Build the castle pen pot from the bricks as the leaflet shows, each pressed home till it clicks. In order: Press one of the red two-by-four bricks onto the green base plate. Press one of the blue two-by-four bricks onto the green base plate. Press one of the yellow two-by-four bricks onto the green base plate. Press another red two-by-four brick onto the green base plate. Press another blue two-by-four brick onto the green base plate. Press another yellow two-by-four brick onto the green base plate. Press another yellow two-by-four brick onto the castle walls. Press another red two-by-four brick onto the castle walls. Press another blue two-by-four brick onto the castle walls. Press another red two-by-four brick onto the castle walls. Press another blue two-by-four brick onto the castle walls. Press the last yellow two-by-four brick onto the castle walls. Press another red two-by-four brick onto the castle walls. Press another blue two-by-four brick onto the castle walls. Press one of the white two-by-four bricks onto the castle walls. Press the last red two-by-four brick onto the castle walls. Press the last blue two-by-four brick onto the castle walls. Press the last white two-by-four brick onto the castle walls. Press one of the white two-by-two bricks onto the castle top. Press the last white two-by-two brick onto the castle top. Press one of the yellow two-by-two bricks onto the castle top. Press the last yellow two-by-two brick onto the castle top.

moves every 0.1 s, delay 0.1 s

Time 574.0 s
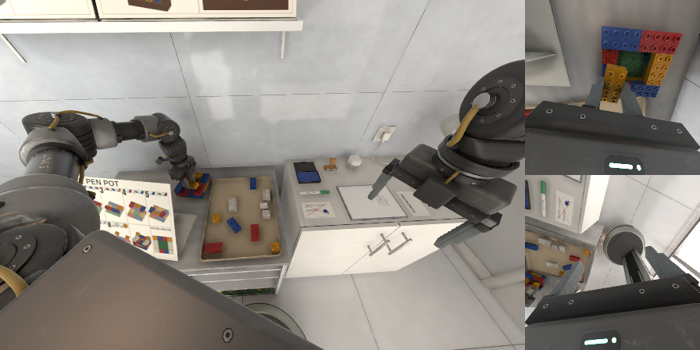C546 R566575292500600500561500421110e617491257 L415654376500600500524500597030e384560333

L490503498500492501500
L497506499
L500507500
L500505500500500500500
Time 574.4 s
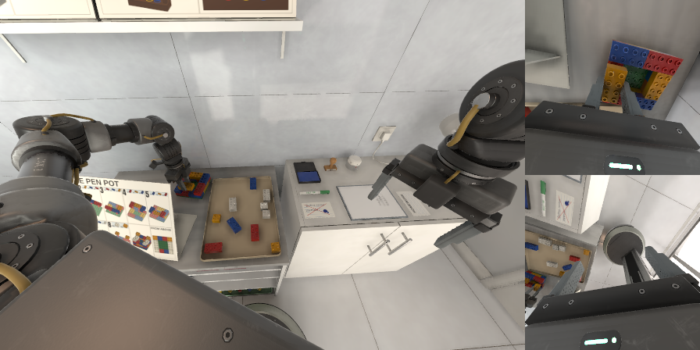C546 R566575292500600500561500421110e617491257 L411656375500600500513500599030e381560330

L500502500
hold
hold
hold
L500503500501500502500
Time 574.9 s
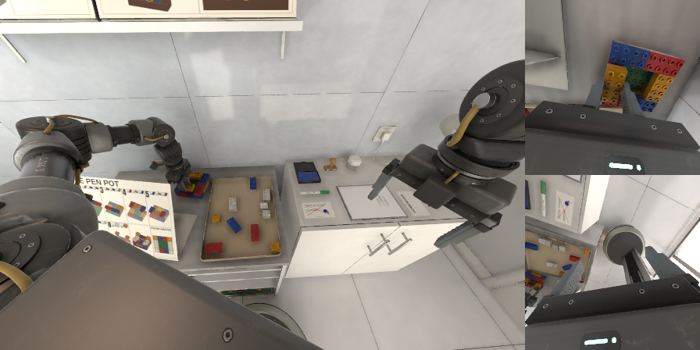C546 R566575292500600500561500421110e617491257 L411657375500600500513500599030e382561330

L499506500501499505500
L499506500501499506500
L500504500501500505500
L501502500
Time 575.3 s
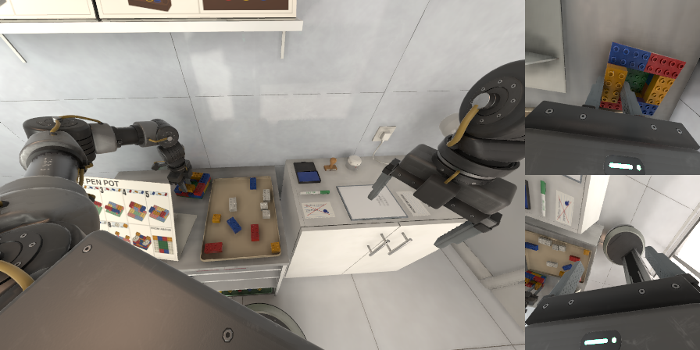C546 R566575292500600500561500421110e617491257 L411659376494600501512500599030e383562332

L502501499
L501501499499500498500
L500501500499500496500
L499501500499500494500
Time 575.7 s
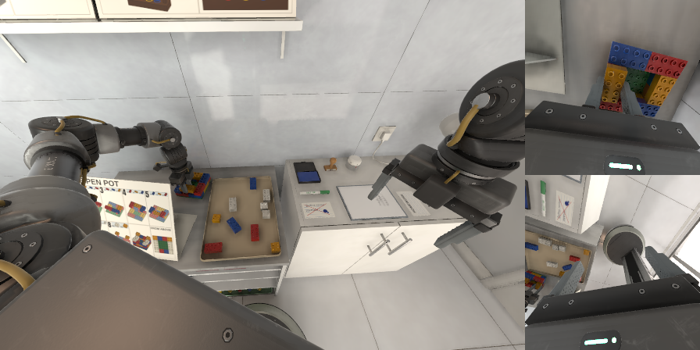C546 R566575292500600500561500421110e617491257 L412660375493600501513500599030e384562332

L500502500500500494500
hold
L500500500500500499500
hold
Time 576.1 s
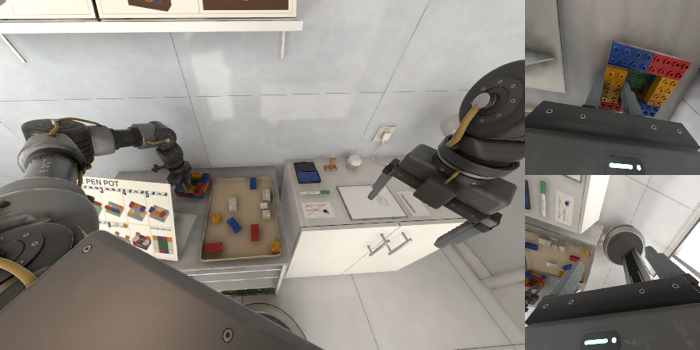C546 R566575292500600500561500421110e617491257 L412661376500600500512500599030e382563331

hold
L500503500
L500507500e503500503
L500508500
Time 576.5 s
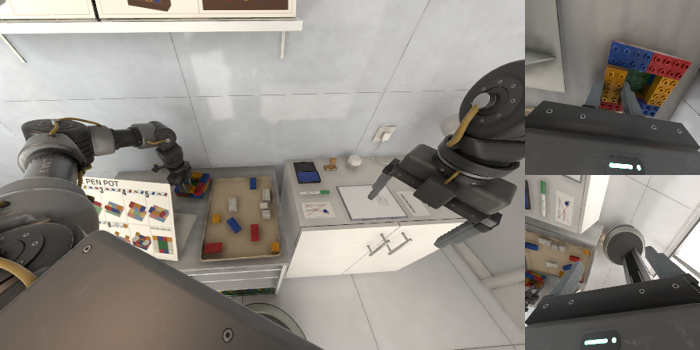C546 R566575292500600500561500421110e617491257 L411661376500600500513500599030e382563331

L500506500
L500504499
hold
hold
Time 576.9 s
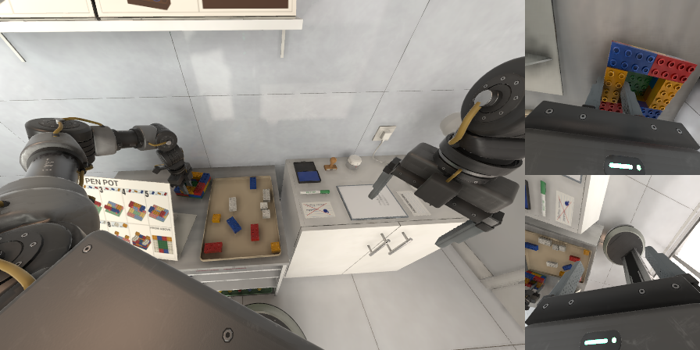C546 R566574292500600500561500421110e617490257 L411663376500600500513500599030e383563331

hold
L500508499
L500514499
L500515499
L500513500
